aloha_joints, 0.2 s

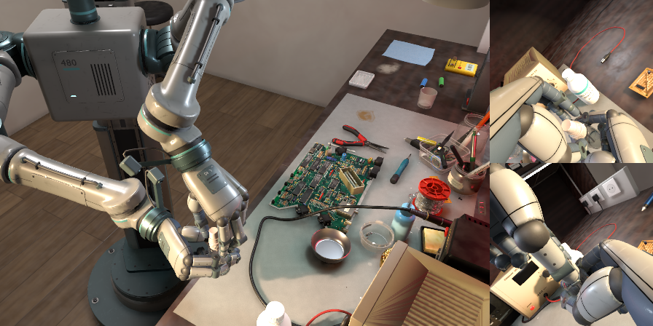R joints 83 -2 83 66 -4 21 -16, 613 318 112, 3 98 -22, 100 -3 0, 0, tips 15 40 120, 23 56 121, 7 51 121, -8 29 63, -17 31 56. L joints 153 26 18 95 88 65 -114, 611 292 154, 0 0 -100, -73 -68 0, 32, tips 15 -24 122, 23 -71 123, 6 -71 123, -9 -32 78, -18 -32 70. Torso joints 732. Camera 1054 306 694, -76 6 -65, 7 100 0
[2.662, 0.451, 0.313, 1.658, 1.540, 1.139, -1.998, 0.35, 0.015, -0.024, 0.122, 0.023, -0.071, 0.123, 0.006, -0.071, 0.123, -0.009, -0.032, 0.078, -0.018, -0.032, 0.070, 1.443, -0.040, 1.454, 1.151, -0.064, 0.371, -0.274, 0.00, 0.015, 0.040, 0.120, 0.023, 0.056, 0.121, 0.007, 0.051, 0.121, -0.008, 0.029, 0.063, -0.017, 0.031, 0.056, 0.732]

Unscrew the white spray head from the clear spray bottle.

[2.697, 0.609, 0.335, 1.714, 1.530, 0.981, -2.269, 0.35, 0.015, -0.024, 0.122, 0.024, -0.071, 0.123, 0.006, -0.071, 0.123, -0.009, -0.032, 0.078, -0.018, -0.033, 0.071, 1.443, -0.039, 1.453, 1.150, -0.064, 0.369, -0.273, 0.00, 0.017, 0.054, 0.115, 0.022, 0.048, 0.118, 0.006, 0.044, 0.118, -0.008, 0.029, 0.063, -0.017, 0.031, 0.057, 0.732]
